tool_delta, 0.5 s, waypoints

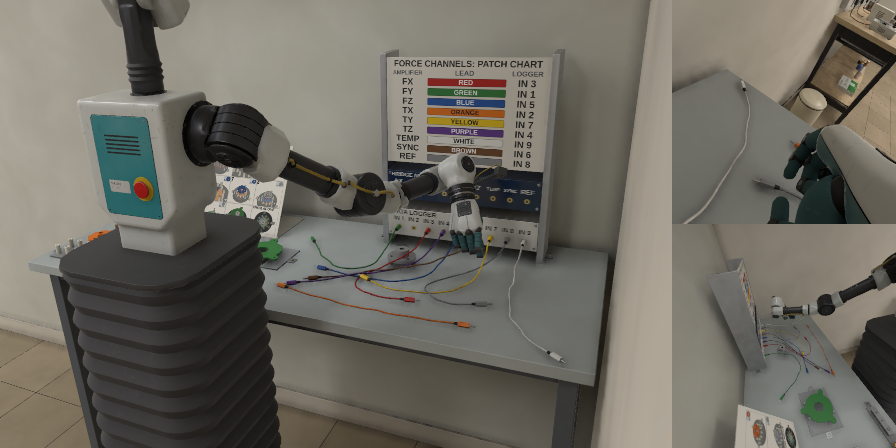R 324 623 1344, 25 97 -6, -23 -1 -97, 9, tips 17 29 106, 18 65 108, 7 43 74, -10 40 66, -21 39 60. Base. Camera 736, -2 36 93, 100 5 0

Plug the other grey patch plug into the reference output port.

R504501505500500500500t500500500i499501500m500500500r500500500l500500499
